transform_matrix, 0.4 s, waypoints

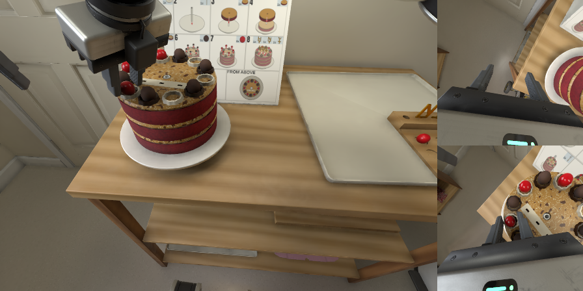R 386 192 191, 25 40 -88, 85 -53 0, 30. L 372 421 182, 25 7 -97, 26 -97 0, 68. Base. Camera 118 9 355, 66 8 -74, 11 -99 0
right matrix: 0.467 0.848 0.251 0.386 0.747 -0.530 0.401 0.192 0.473 0.001 -0.881 0.191; gripper: 0.030
left matrix: 0.933 0.261 0.250 0.372 0.251 -0.965 0.069 0.421 0.259 -0.001 -0.966 0.182; gripper: 0.068
base: 0.000 0.000 0.000

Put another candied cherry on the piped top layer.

right matrix: 0.473 0.844 0.254 0.386 0.744 -0.537 0.398 0.188 0.472 0.001 -0.881 0.205
